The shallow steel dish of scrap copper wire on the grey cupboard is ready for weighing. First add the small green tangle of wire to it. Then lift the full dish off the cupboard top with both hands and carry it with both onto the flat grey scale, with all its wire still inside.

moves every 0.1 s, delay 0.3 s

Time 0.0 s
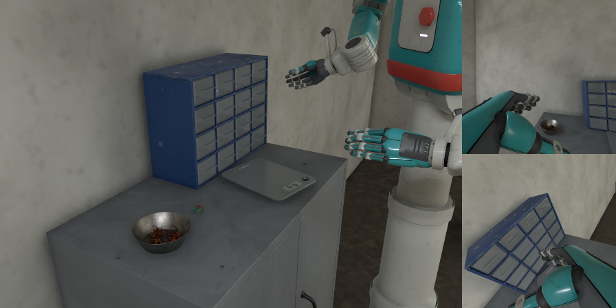C523 R533550483404526493503537593063t510492581i514569582m503570583r492570580l481569568e583510507 L553559391461543581588544520063t510508581i514431582m503430583r492430580l481431568e624524359

hold
R500499500499501501500 L501500500
R497499501497503503500
R492497503492508508500
R487495505487513513500e498509495
R483493507481519519500e495512494
R479492509475523525500e494516490
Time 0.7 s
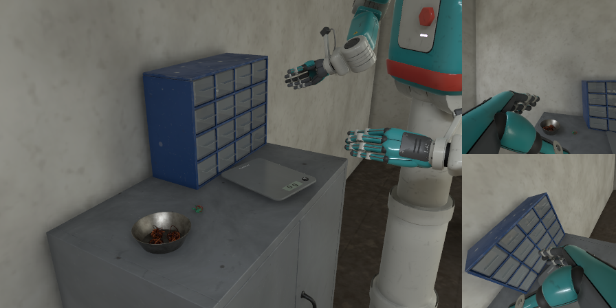C523 R531550484402520497506543590063t510492581i514569582m503570583r492570580l481569568e584511506 L554559391461543581588544520063t510508581i514431582m503430583r492430580l481431568e624524359

R476491511470527530500e493519487
R474490512465531534500e489521484
R474490511460534539500e485523482
R474491509456537543500e481523479
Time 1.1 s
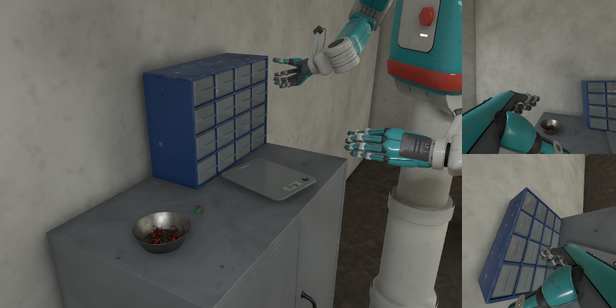C523 R523546489404491527512574566063t510492581i514569582m503570583r492570580l481569568e581517503 L554559391461543581588543520063t510508581i514431582m503430583r492430580l481431568e624524359

R474493505452538545500e476521476
R473494499449540547500e472518473
R472495492447541547500e469515471
R470494485446541545500e467511469
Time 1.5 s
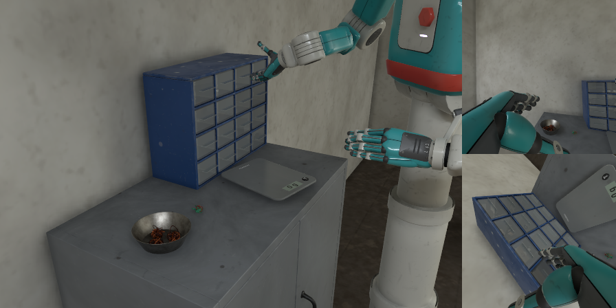C523 R512542494445480581478597510063t510492581i514569582m503570583r492570580l481569568e574527494 L553559391461543581588543520063t510508581i514431582m503430583r492430580l481431568e624524359

R469492478445540543500e466506469
R468489472445539539500e466500469
R468484467446537534500e466496470
R469480464448534529500e468492471
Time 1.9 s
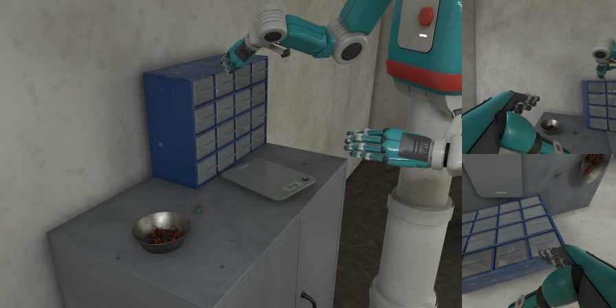C523 R500541488498537593419554477063t510492581i514569582m503570583r492570580l481569568e560531481 L553559391461543581588543520063t510508581i514431582m503430583r492430580l481431568e624524359

R471476463451531523500e471489473
R475474464455526518500e475487475
R479474468460522514500e479487478
R484475473467517510500e483487482
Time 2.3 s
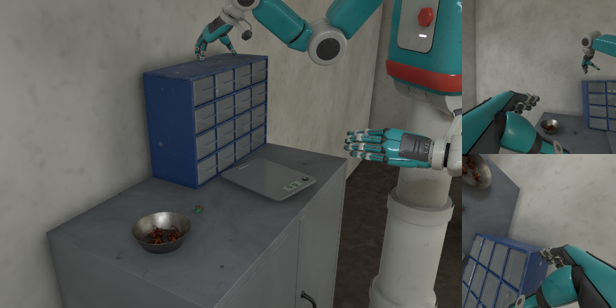C523 R487535472506592538400505503063t510492581i514569582m503570583r492570580l481569568e547528468 L553559391461543581588543520063t510508581i514431582m503430583r492430580l481431568e625524359

R488479478474513507500e487489486
R492484485482509504500e491492490
R497490492489505502500e495495495
hold
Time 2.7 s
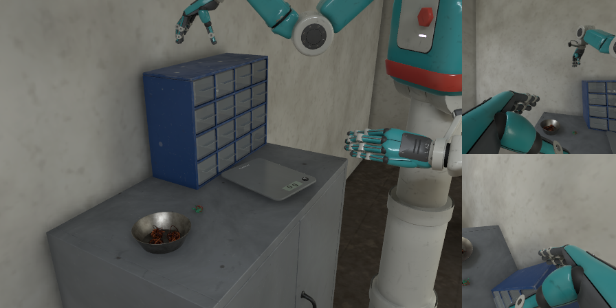C523 R479525458495599489404499529063t510492581i514569582m503570583r492570580l481569568e539523460 L553559391461543581588543520063t510508581i514431582m503430583r492430580l481431568e625524359

R501499500
hold
hold
hold
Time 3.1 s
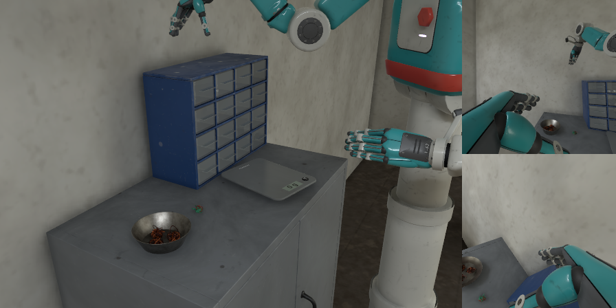C523 R478522456493598479406500533063t510492581i514569582m503570583r492570580l481569568e538522459 L553559391461543581588543520063t510508581i514431582m503430583r492430580l481431568e625524359

hold
R502500501
R503499502
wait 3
R501500500
R501502500 L501501500
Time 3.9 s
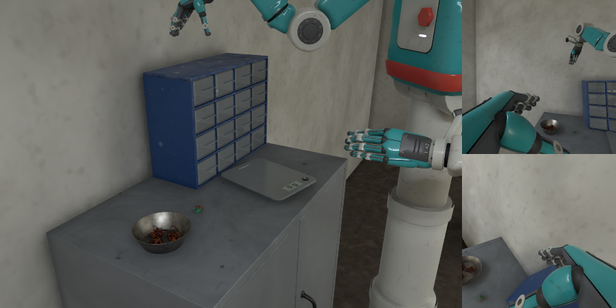C523 R478522456493598480406500533063t510492581i514569582m503570583r492570580l481569568e538522459 L553559391461543581588543520063t510508581i514431582m503430583r492430580l481431568e625524359

R502505500e500506499 L501505500e497505497
R502510501e499511499 L501510501e497510495
R501514501e499515499 L501514501e497514495
R501517500e499518499 L501518500e497517496
R501521500e500521499 L501522500e497521497
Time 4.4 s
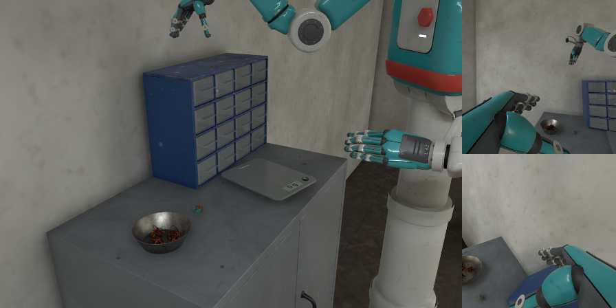C523 R478524456493598480406500533063t510492581i514569582m503570583r492570580l481569568e539525459 L553561391461543581588543520063t510508581i514431582m503430583r492430580l481431568e624526358

R502525501e501524500 L501525501e496523498
R502526501e502524500 L501525501e496523499
R501522501e500522499 L502522500e497521498
R501521501e499521499 L501522500e498521498
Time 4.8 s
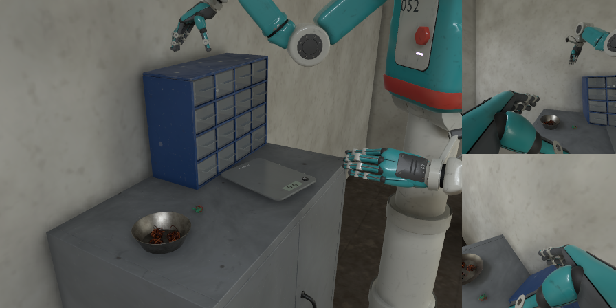C523 R478533456493598480406500533063t510492581i514569582m503570583r492570580l481569568e539533459 L553569391461543581588543520063t510508581i514431582m503430583r492430580l481431568e623534357

R501521500e499522500 L501522501e498522498
R502522500e499522500 L501521501e498522498
R502522501e500522499 L501521500e498521498
R501520501e499521499 L501521500e498521498
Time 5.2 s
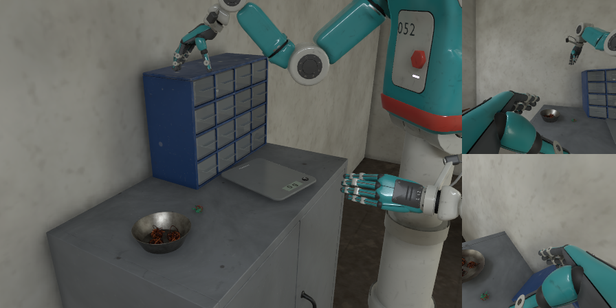C523 R478543456493598480406500533063t510492581i514569582m503570583r492570580l481569568e539543459 L553580391461543581588543520063t510508581i514431582m503430583r492430580l481431568e622543356

R501521501e499521500 L501521501e498521498
R501521501e499521500 L501520501e498521498
R501521501e500522499 L501521501e498521499
R501520500e499521499 L501521500e498521499
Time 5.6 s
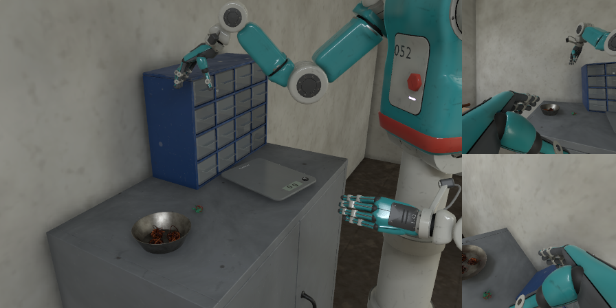C523 R478552456493598480406500533063t510492581i514569582m503570583r492570580l481569568e539552459 L553589391461543581588543520063t510508581i514431582m503430583r492430580l481431568e622552356

R502520500e499521500 L501520500e498521498
R502521501e499522500 L501521500e498521498
R501521501e499522500 L501521501e498521498
R501521500e499521499 L501521501e498521499
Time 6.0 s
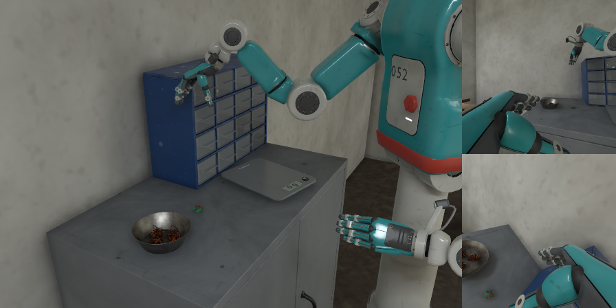C523 R478561456493598480406500533063t510492581i514569582m503570583r492570580l481569568e539561459 L553598391461543581588543520063t510508581i514431582m503430583r492430580l481431568e622561355

R501520500e499521499 L501520501e498520499
R501520501e499521500 L501521500e498520499
R501519501e498520500 L501520500e499520498
R501520501e499522499 L501521501e498521498
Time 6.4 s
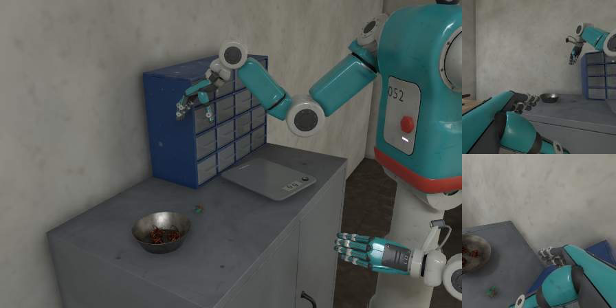C523 R478570456493598480406500533063t510492581i514569582m503570583r492570580l481569568e539571458 L553607391461543581588543520063t510508581i514431582m503430583r492430580l481431568e621569355

R501521500e499522499 L501520501e498521498
R501521500e499522500 L501521500e498521498
R501520501e499522500 L501521500e498521498
R502520501e499522499 L501521500e498521498
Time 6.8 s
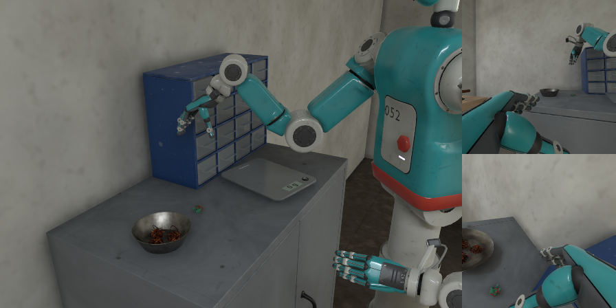C523 R478579456493598480406500533063t510492581i514569582m503570583r492570580l481569568e538580458 L553616391461543582588543520063t510508581i514431582m503430583r492430580l481431568e621578354

R502521501e499522499 L501521501e498521498
R501521500e499522500 L501520501e498521498
R501519500e497521500 L501518501e498519497
R501514501e496519499 L501515500e499517496
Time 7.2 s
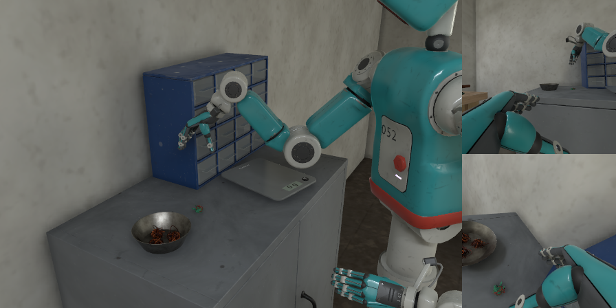C523 R478588456493598480406500533063t510492581i514569582m503570583r492570580l481569568e538589458 L553625391461543581588543520063t510508581i514431582m503430583r492430580l481431568e620587353

R501510501e497514499 L501511500e499513497
R501506501e498508499 L501506500e498507498
Re500503500 L501502501e498502499
hold
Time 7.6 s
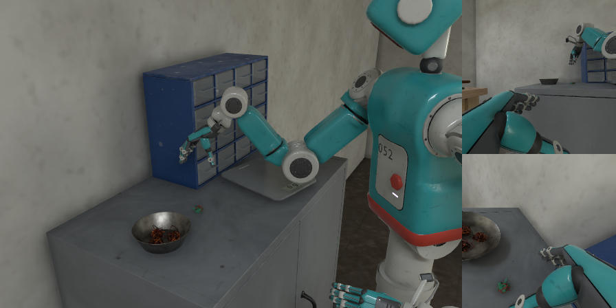C523 R478595456493598480406500533063t510492581i514569582m503570583r492570580l481569568e537597458 L553632391461543581588543519063t510508581i514431582m503430583r492430580l481431568e620594352

hold
R501500500
hold
hold
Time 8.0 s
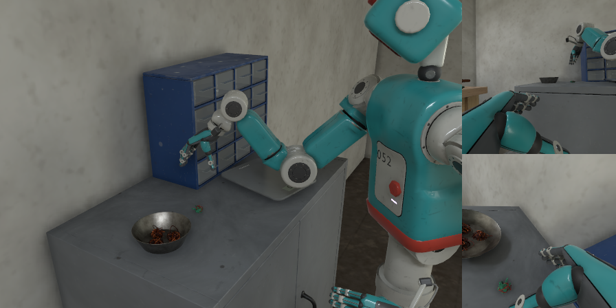C523 R478596456493598480406500533063t510492581i514569582m503570583r492570580l481569568e537597458 L553633391461543581588543520063t510508581i514431582m503430583r492430580l481431568e620594352

Rm500498500
Ri498500500m500487498r500491501l500498501
Rt500500499i497500499m500469489r500474496l501484504
Ri497500498m501463473r501459479l504463496
Rt500499498i498500498m502473470r502466467l505460477
Rt500499499m501489477r501482470l503474470
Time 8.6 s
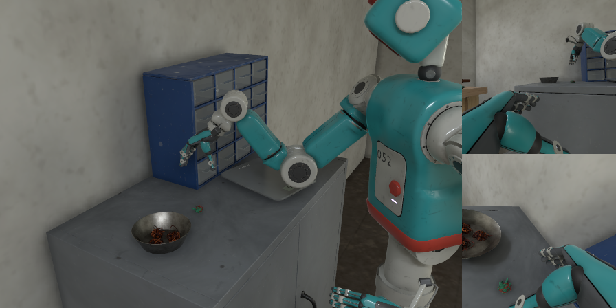C523 R478596456493598480406500533060t510492581i512569582m502555580r492560581l482564570e537597458 L553633391461543581588543520063t510508581i514431582m503430583r492430580l481431568e620594352

Rl501493476
Rr500500495l500500491
Rt500501499i500499499r500501496l500501496
R499499498500503500500t500507496i499490493
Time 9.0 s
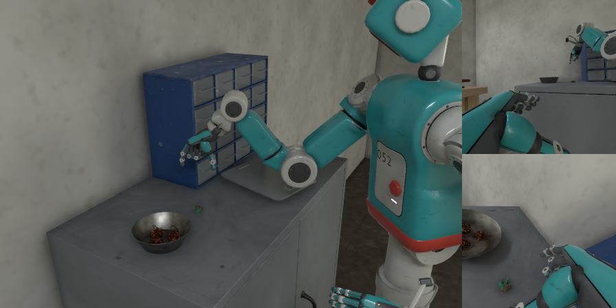C523 R478596456493598480406500533047t510492580i510569580m504529550r493526547l486525543e537597458 L553633391461543581588543520063t510508581i514431582m503430583r492430580l481431568e620594352

R497499495500507500500t500512493i500489493e497497498
R496504495501511500500t500511493i500489494e499499500
R498513497502514500500t500508495i500497497e503503503
R502525501502516500500t500503498i500497499e509509506
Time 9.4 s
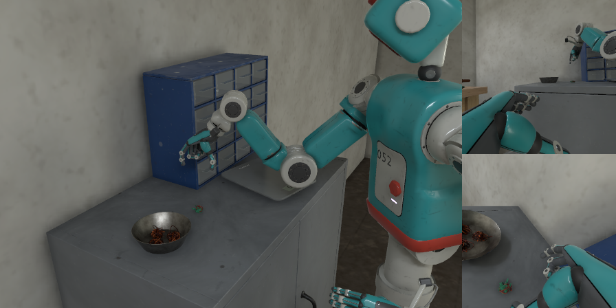C523 R477596455492598480407501537036t510499577i510560575m504529549r493527544l486526540e536597457 L553633391461543581588543520063t510508581i514431582m503430583r492430580l481431568e620594352

R505535504502517499500t500502500i500499500e514512510
R506536505501516499500t500505500i501495500m500500499e514511508
R505532504501512500500t500501500i500499500m501500500e512509505
R503525503501507500500e508506504
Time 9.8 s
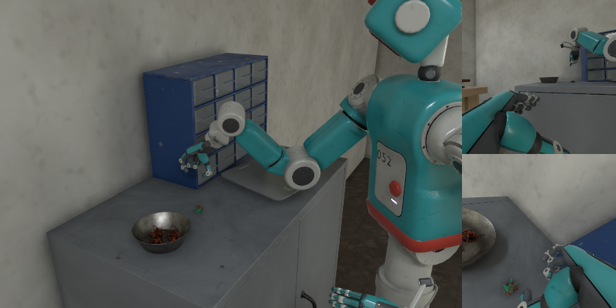C523 R477605455489598485418500557026t510506572i510555573m504529549r493527543l486526539e540600460 L553633391461543581588543520063t510508581i514431582m503430583r492430580l481431568e620594352

R502517502e504503505
R501509501500501500500i500501500e502501504
R501503501m499500500
hold
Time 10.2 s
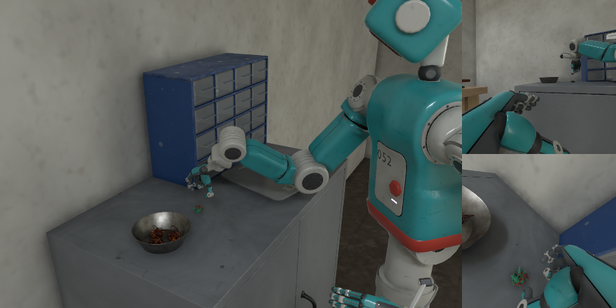C523 R478617456488598487425500566024t510507572i510554573m505529549r493527543l486526539e544603462 L553633391461543581588543520063t510508581i514431582m503430583r492430580l481431568e620594352

hold
hold
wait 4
R500502500500502500500
R500504500500503500500
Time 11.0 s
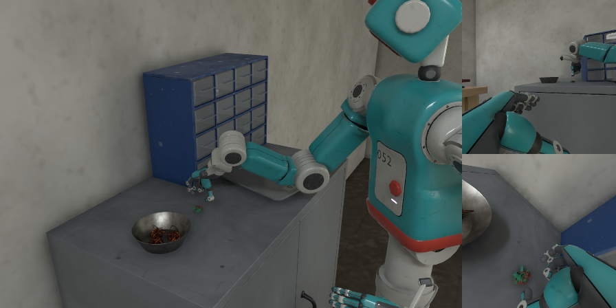C523 R478617456488598487426500567025t510507572i510554573m504529549r493527543l486526539e544603463 L553633391461543581588543520063t510508581i514431582m503430583r492430580l481431568e620594352

R501505500500503500500
R501505500500503500500
R501505500501503500500
R501505500500503500500
R501505500500503499500
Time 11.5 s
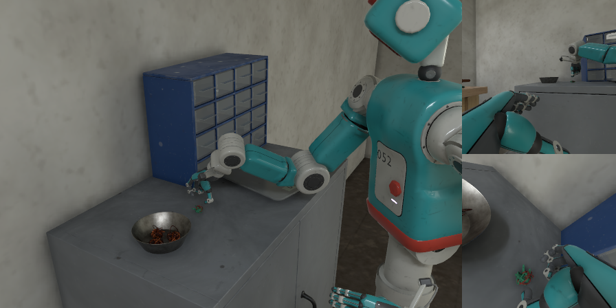C523 R478619456488599488428500570025t510507572i510554573m504529549r493527543l486526539e544603462 L553633391461543581588543520063t510508581i514431582m503430583r492430580l481431568e620594352

R501505501
R501505501
R501505500
R501504500
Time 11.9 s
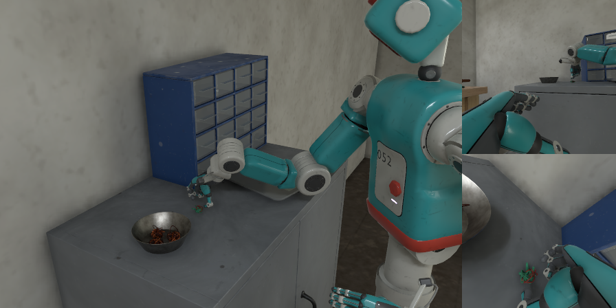C523 R478622456488599489431500573025t510507572i510554573m504529549r493527543l486526539e544604461 L553633391461543581588543520063t510508581i514431582m503430583r492430580l481431568e620594352

R501505501e499499504
R501505501
R501505501
R501505500
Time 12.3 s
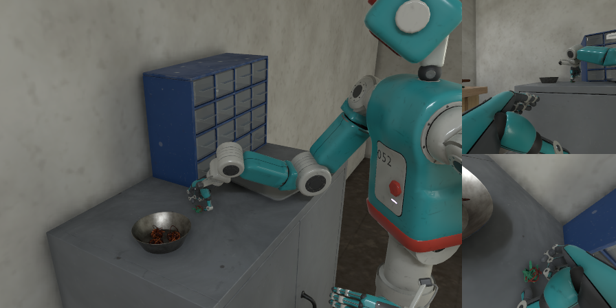C523 R478624455488599489431500573025t510507572i510554573m504529549r493527543l486526539e544604461 L553633391461543581588543520063t510508581i514431582m503430583r492430580l481431568e620594352

R501505500
R501505501
R501505501
R501499501
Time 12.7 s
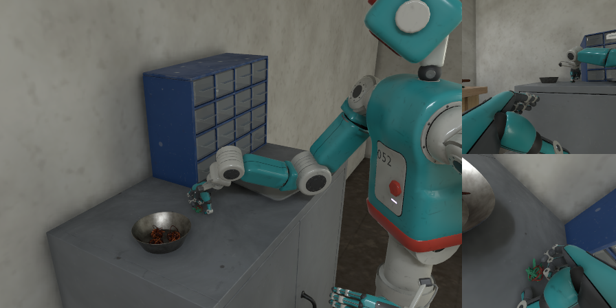C523 R478626456488599489431500573025t510507572i510554573m504529549r493527543l486526539e545604462 L553633391461543581588543520063t510508581i514431582m503430583r492430580l481431568e620594352

R500499501
hold
hold
hold
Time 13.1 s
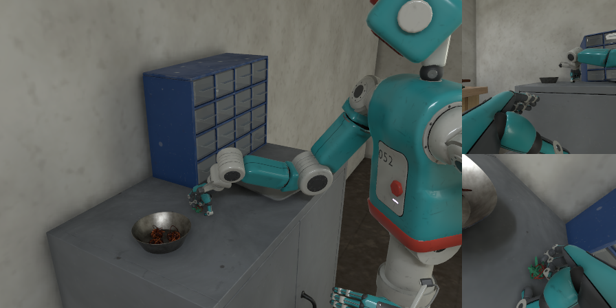C523 R478626455489599489431500573024t510507572i510554573m504529549r493527543l486526539e545604462 L553633391461543582588543520063t510508581i514431582m503430583r492430580l481431568e620594352

hold
Rt500505500i500495500
R502499501
R503499502i500495500
Ri500495500
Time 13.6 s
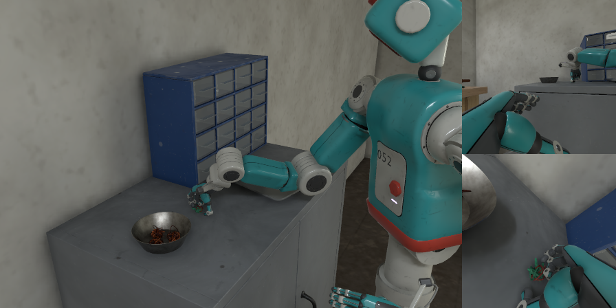C523 R478626456488599489431500573025t510507572i510554573m504529549r493527543l486526539e545604462 L553633391461543581588543520063t510508581i514431582m503430583r492430580l481431568e620594352

Ri500495500
Rt500502500i500495500
Rt501505500i501495500
Ri501495500
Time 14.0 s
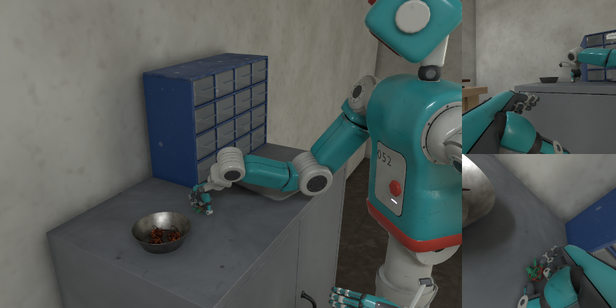C523 R478626456488599489431500573016t510512572i511548573m504529549r493527543l486526539e545604462 L553633391461543581588543520063t510508581i514431582m503430583r492430580l481431568e620594352

Rt500501500i500499500
Rt500503499i500496498m500500499r500500499l501500499
Rm500500498r500500498l501500498
Rt500505499i501495498
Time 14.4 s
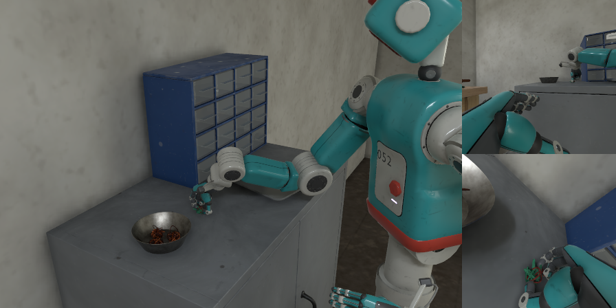C523 R478626456488599489431500573013t511514573i511544574m504529549r493527543l486526539e545604462 L553633391461543581588543520063t510508581i514431582m503430583r492430580l481431568e620594352

Rm500500498r500500498
Rm500500498r500500498l500500498
R501497501 L500500501499500500500
R501494500m500500498 L498500502498501501500
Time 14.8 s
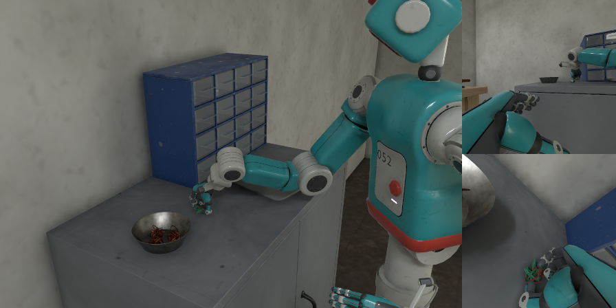C523 R478626456488599489431500573012t510514572i511544573m504529547r493527542l486526538e545604462 L553633391461543581588543520063t510508581i514431582m503430583r492430580l481431568e620594352

R500491500 L496500503497501502500
R500488499 L494500503496502502500
R500485498 L491500504494502502500
R498482496500498501500 L487499505492503503500
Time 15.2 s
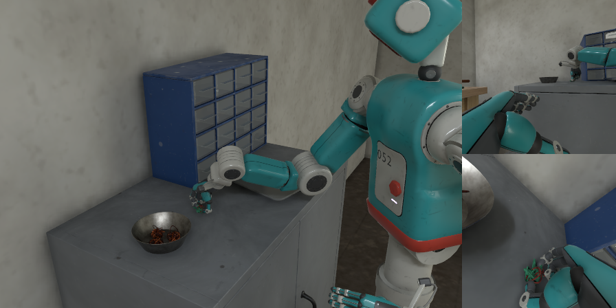C523 R478625456488599489431500573012t510514572i511543573m504529545r493526540l486526536e545604462 L553633391461544581588545518063t510508581i514431582m503430583r492430580l481431568e619595352

R497480493500493502500 L484497505491504504500
R496481490499487503500 L482494505490504505500
R494482487499484504500 L480492505490504505500
R493485486499482504500 L479490505490504505500
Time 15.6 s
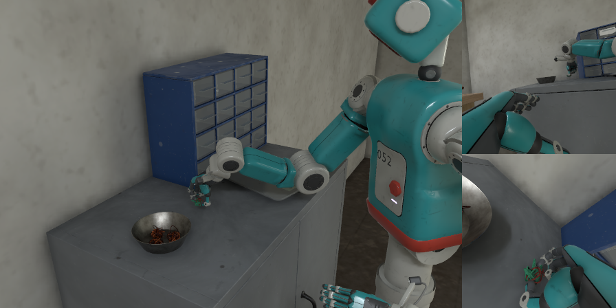C523 R477618454488599489430499571012t510514572i511543573m504529544r493526540l486526536e542602461 L548633393462550578586549510063t510508581i514431582m503430583r492430580l481431568e615596351

R491487484499482504500 L478488504490504504500
R491490483500482504500 L478487503489504504500
R491492481500482504500 L477485503489504505500
R491495481499482504500 L477484503490504505500
